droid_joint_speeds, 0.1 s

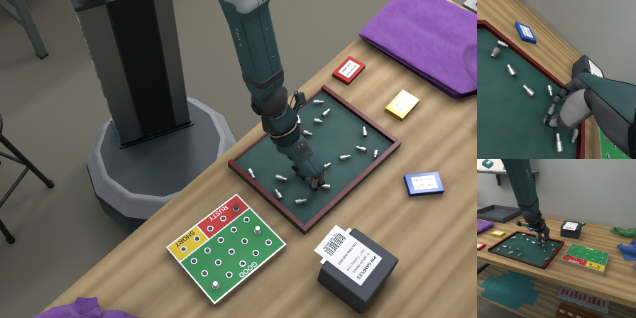R joints -21 78 83 -18 4, 618 231 23, -1 4 -100, 95 30 0, 22, tips 15 21 125, 15 73 126, 6 44 74. Torso joints 840. Camera 1164 -145 1133, -50 19 -84, 38 93 -1

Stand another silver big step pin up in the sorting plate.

[0.00, 0.00, 0.00, 0.00, 0.00, 0.83, -0.001, 0.060, 0.000, 0.000, -0.070, 0.000, 0.000, 0.000, 0.000, 0.000]
